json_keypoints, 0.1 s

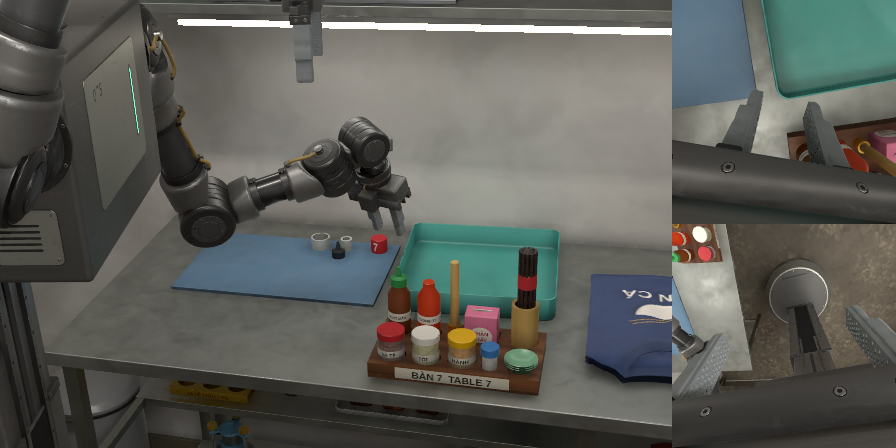R 385 33 657, 0 0 -100, 0 -100 0, 110. L 459 532 185, 18 30 -94, 86 -50 0, 40. Base. Camera 531 -1203 1004, -9 90 -42, 100 8 -5
{"right": {"points": [385.1, 32.7, 776.7, 385.1, 97.7, 656.6, 385.0, -32.3, 656.7]}, "left": {"points": [437.0, 496.1, 297.3, 484.3, 517.5, 185.1, 432.8, 547.5, 184.9]}, "base": [0.0, 0.0, 0.000]}

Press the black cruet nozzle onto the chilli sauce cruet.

{"right": {"points": [385.1, 32.9, 776.5, 385.1, 97.8, 656.5, 385.0, -32.2, 656.6]}, "left": {"points": [420.4, 548.8, 282.0, 465.6, 570.9, 169.0, 412.8, 598.5, 169.0]}, "base": [0.2, 0.0, 0.000]}
